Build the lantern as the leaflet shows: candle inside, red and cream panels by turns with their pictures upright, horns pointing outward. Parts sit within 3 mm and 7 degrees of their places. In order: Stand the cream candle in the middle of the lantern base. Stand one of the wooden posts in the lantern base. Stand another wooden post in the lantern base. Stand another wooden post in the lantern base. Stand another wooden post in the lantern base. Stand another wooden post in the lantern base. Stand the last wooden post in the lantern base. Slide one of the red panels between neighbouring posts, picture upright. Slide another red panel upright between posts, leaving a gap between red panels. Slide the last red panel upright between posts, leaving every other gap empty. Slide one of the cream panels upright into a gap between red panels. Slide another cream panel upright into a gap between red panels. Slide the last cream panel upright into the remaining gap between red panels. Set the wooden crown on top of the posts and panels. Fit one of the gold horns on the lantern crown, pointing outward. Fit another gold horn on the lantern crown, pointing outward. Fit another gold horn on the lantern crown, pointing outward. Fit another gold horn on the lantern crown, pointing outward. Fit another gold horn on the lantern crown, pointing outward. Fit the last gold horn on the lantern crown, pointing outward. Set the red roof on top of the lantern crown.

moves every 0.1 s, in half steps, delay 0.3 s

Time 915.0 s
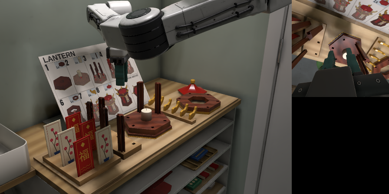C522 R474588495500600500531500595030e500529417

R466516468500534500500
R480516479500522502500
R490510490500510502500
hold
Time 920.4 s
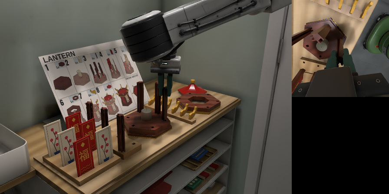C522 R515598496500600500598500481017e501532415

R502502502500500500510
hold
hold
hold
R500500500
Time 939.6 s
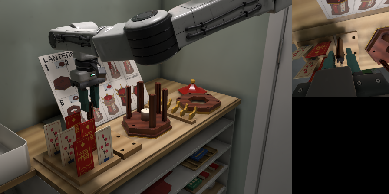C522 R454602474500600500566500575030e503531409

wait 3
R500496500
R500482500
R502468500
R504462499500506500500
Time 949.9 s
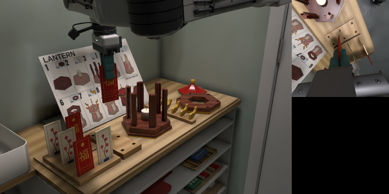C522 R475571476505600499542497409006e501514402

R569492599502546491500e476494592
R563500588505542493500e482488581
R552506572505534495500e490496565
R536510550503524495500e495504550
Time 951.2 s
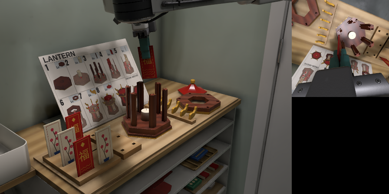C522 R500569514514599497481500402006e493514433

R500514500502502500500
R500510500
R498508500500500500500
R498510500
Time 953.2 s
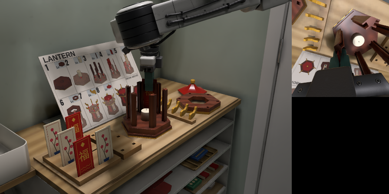C522 R502601513500600501481501402006e497529432

hold
hold
R500500500500500500510
hold
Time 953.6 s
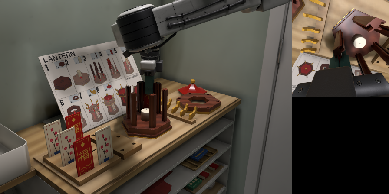C522 R502603513500600501481501402006e497530432

hold
hold
hold
hold
hold
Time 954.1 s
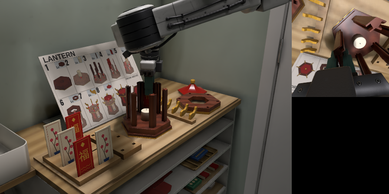C522 R502603513500600501481501402016e497530432

R500500500
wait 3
R500480500
R500460500
R500442498
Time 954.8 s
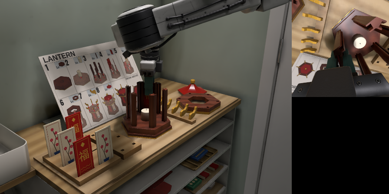C522 R502603513500600501481501402016e497530432

R495436495500496500516
R471442475500484500500e493462475
R442458450500470500500
R418476432500458500500
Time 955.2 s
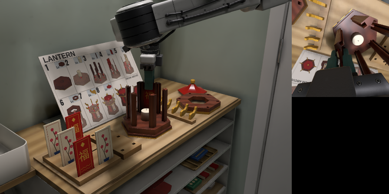C522 R502594513500600501481501402016e495525430

R408492421500452498500
R403502416500450498500
R401508416500450500500e516496442
R402514418498450500500
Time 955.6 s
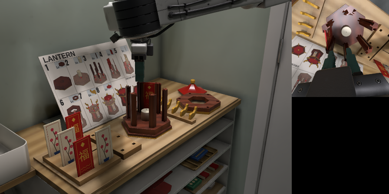C522 R488586502499600501505501400032e497521417

R404518418498450500500
R404522418500450500500
R406524422500452500500e511508480
R418528432500458502500e504506491
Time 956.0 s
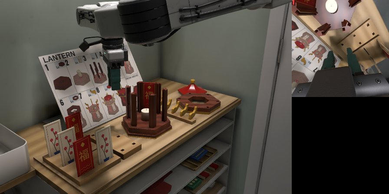C522 R468588483500600500542500409032e501522407

R433528443498466502500
R454526462498476502500
R474522478500486502500
R488514490
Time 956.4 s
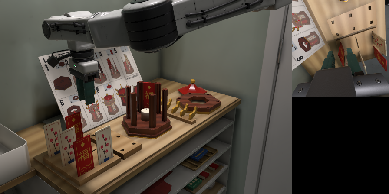C522 R449594467500600500570500428032e502524404

hold
hold
hold
R500516500
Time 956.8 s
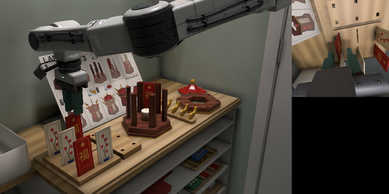C522 R444598462500600500576500435032e503526405

R500532500
R502542502
R502542500500500500468
R500540500
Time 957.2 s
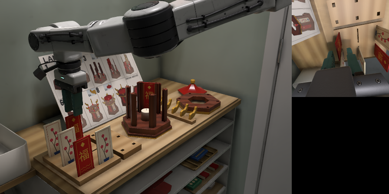C522 R444601462500600500576500435032e503528406

R500530500
R500518500
R500506500
hold
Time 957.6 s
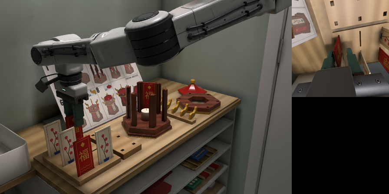C522 R444609462500600500576500435026e504532408

hold
R500500500
hold
hold
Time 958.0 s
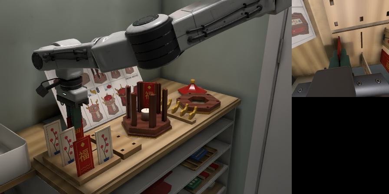C522 R444611462500600500576500435006e504533408

R500498500
R500486500
R502470500e495478493
R502458500
R506452501
R520442507
R537432514502500498500
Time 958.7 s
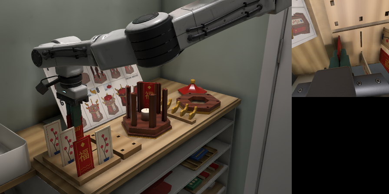C522 R444607462499600500576501435006e503529406

R557426522503500495500
R574422527503500495500e505468471
R587424531503500495500e505468473
R593428532503500495500e506474477
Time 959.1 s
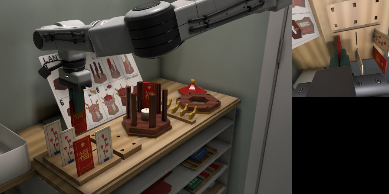C522 R450594464500600501576501435006e504524401

R596434535505500493500e505482483
R600438537505500493500e502484489
R603444538505500493500e499486496
R605450540505500495500e496490503
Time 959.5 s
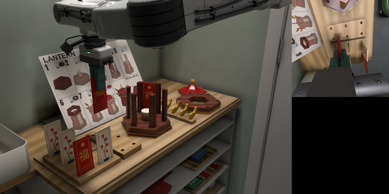C522 R468578471502600504576501435006e505518396

R607460539505500495500e494494511
R605470540505500493500
R592492534505502493500
R572512527
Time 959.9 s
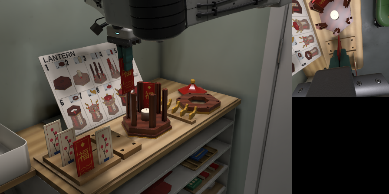C522 R490567480505600507576501435006e505515396

R544524516502500498500
R522526508
R507518503
hold
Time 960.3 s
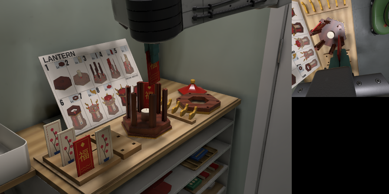C522 R507566487508599510575500434006e504519399

hold
hold
hold
R500508500
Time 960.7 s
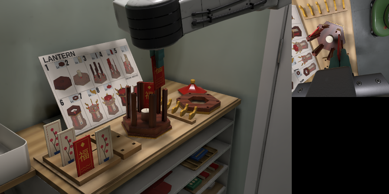C522 R509569487509599510575500434006e504521399

R500516502502500500500
R500516502
R500512500
R500510498
R497508496
R500508498498500500500
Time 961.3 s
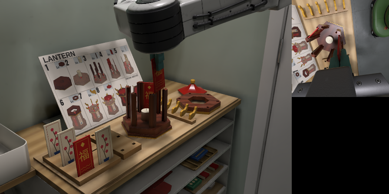C522 R509572488509599511576500434006e505523399

R502512502496500503500
R505516505493500507500
R508520509490500510500e483486530
R508526509488500512500
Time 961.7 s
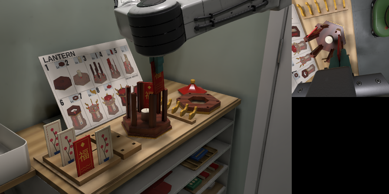C522 R509574487509599510576500434006e505524399

R507532507488500510500
R505542505493500505500
R502552502
R500560500
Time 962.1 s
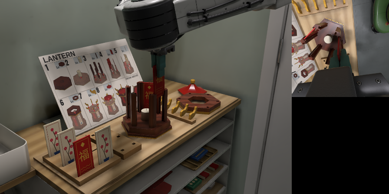C522 R510579489501600503575501434006e501522406

R500560500
R502556500
R502550500
R500538500
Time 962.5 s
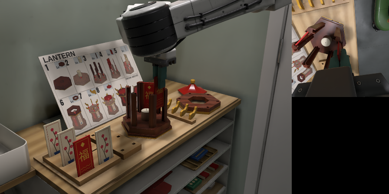C522 R510591489500600500575500434006e503529407

R500526500
R500516500
R500510500
R500504500
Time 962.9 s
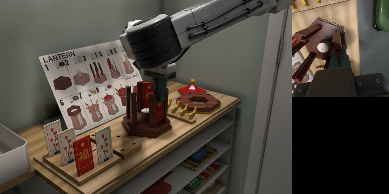C522 R510601489500600500575500434006e504534407

hold
hold
R500500500500500500510
hold
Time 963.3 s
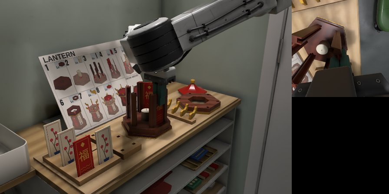C522 R510603489500600500575500434006e505534407

hold
hold
hold
hold
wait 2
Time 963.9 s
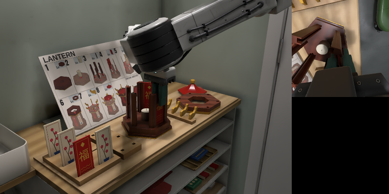C522 R510603489500600500575500434016e505534407

R502484500
R502464500
R500448500e488468500
R497442496
R482444479
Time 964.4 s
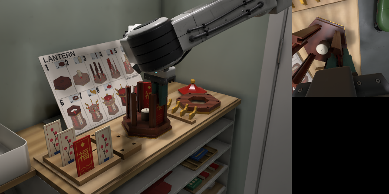C522 R510601489500600500575500434016e504533407

R463454456500500500516
R443470433
R430486417
R422496409
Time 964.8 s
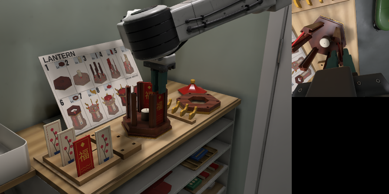C522 R508589486500600500575500434016e504525402

R420504407e539480434
R420508407e536480443
R422512409
R422514409
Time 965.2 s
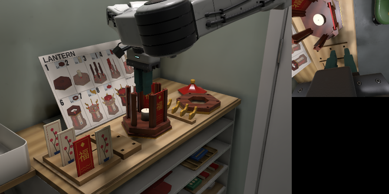C522 R493586468500600501575500434030e512521386

R422518409
R425520410
R428524416e514498485
R438526426
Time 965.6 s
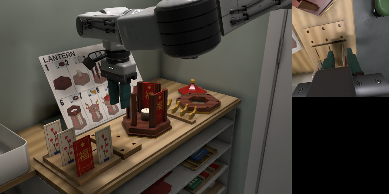C522 R476589448500600500575500434032e520520377

R448526440498502502500
R466524459
R480520477
R492512489
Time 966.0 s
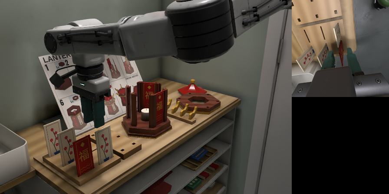C522 R462595430500600500575500434032e522521375

hold
R500500500500500500500
hold
hold
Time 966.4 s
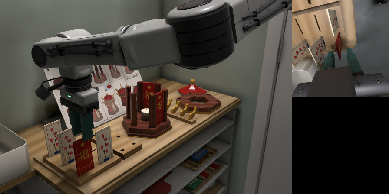C522 R458598425500600500575500434032e522522375

R502514500
R502530500
R502542500
R502544500500500500468
R500540500
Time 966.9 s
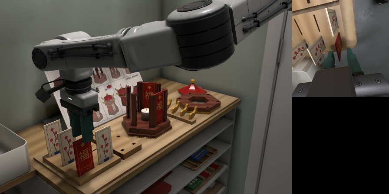C522 R458601425500600500575500434032e522524376

R500530500
R500518500
hold
hold
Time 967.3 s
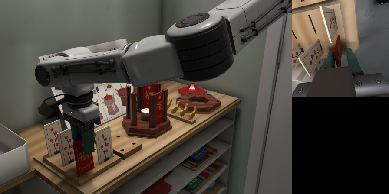C522 R458610425500600500575500434026e522529378

hold
hold
hold
hold
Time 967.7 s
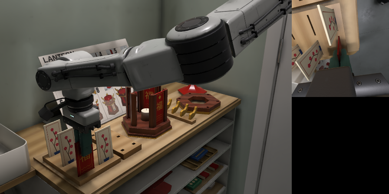C522 R458611425500600500575500434006e522530378

R500498500
R502484500e497486496
R502466500e497476492
R500452502e497474492
R499444504500498500500e497470492
R495428515500494500500e489462498
R490412532502490500500e481456506
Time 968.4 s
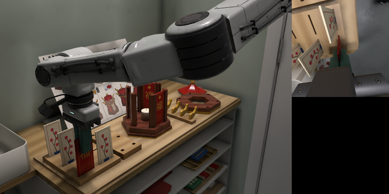C522 R459606425500600500575500434006e522526376

R486408559502482500500e471458520
R486408580504472499500e460460536
R492418599504464499500e458476546
R502432609506458501500e461502552
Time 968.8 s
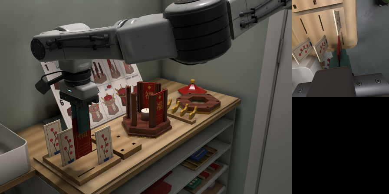C522 R457590430500600501579501438006e518517378

R515446615506454501500
R529456615508450499500
R545468614508448499500
R561478609508448499500e475500543
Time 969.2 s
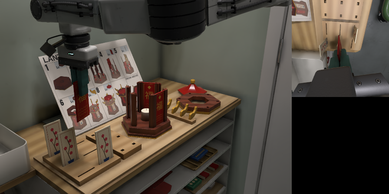C522 R456573452498600504593503463006e509515388

R575486600508448497500
R585494588509450496500
R586502570508458497500
R576506551506468497500e494516521
